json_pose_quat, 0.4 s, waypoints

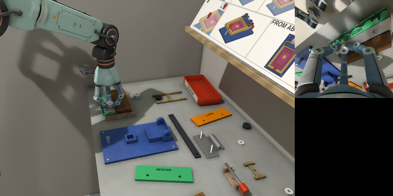R 415 129 48, 0 0 -100, 98 20 0, 20, tips 0 -18 146, 16 9 146, -15 9 146. Base. Camera 145 -558 523, 45 72 -53, 85 -53 0
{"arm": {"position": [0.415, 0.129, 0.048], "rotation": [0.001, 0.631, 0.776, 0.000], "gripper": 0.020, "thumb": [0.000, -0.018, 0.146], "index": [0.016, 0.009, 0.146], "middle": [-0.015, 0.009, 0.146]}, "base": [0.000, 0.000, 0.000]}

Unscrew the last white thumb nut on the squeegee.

{"arm": {"position": [0.414, 0.130, 0.049], "rotation": [0.000, 0.222, 0.975, -0.001], "gripper": 0.005, "thumb": [0.000, -0.007, 0.140], "index": [0.000, 0.000, 0.137], "middle": [0.001, 0.000, 0.137]}}
